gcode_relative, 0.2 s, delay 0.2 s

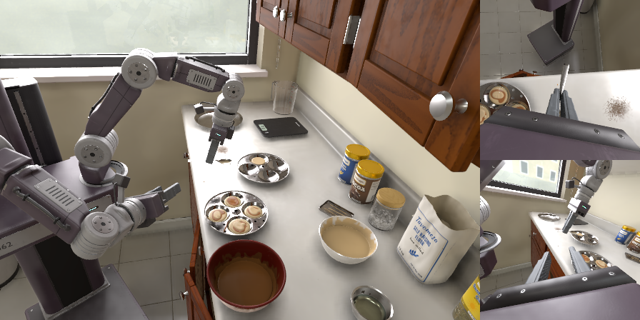R 353 255 136, -47 83 -31, 73 56 39, 44. L 252 474 96, -19 -17 -97, -69 72 1, 6. Camera 928 -41 652, -60 58 -55, 67 74 5

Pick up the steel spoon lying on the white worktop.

T1 G91 G1 X-3.4 Y22.8 Z-4.1 A0.3 B7.2 C-7.7 S41.2
T2 G91 G1 X19.2 Y-6.7 Z7.2 A0.1 B-0.1 C11.7 S0.0
